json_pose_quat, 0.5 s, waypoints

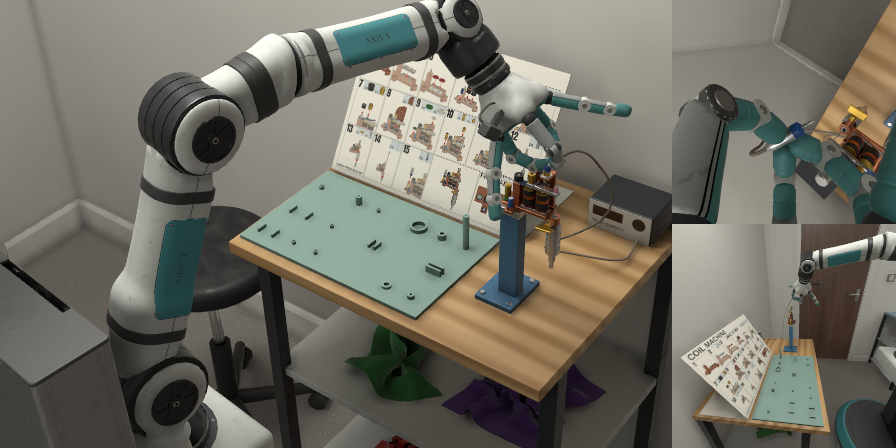R 631 -215 307, 20 -61 -77, 52 73 -44, 7, tips 0 -11 131, 111 -36 130, 6 10 132, -6 10 132, -112 -37 130. Base. Camera -444 -944 1162, 54 60 -59, 71 -70 -6
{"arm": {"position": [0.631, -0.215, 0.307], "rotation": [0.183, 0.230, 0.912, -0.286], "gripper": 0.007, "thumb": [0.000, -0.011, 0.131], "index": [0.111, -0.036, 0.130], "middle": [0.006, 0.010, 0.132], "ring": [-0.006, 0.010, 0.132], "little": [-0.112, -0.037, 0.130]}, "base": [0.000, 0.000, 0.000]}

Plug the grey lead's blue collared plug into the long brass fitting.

{"arm": {"position": [0.675, -0.169, 0.319], "rotation": [0.344, 0.356, 0.780, -0.383], "gripper": 0.000, "thumb": [0.000, 0.000, 0.122], "index": [0.112, -0.036, 0.129], "middle": [0.001, 0.002, 0.126], "ring": [-0.002, 0.002, 0.126], "little": [-0.113, -0.037, 0.128]}}
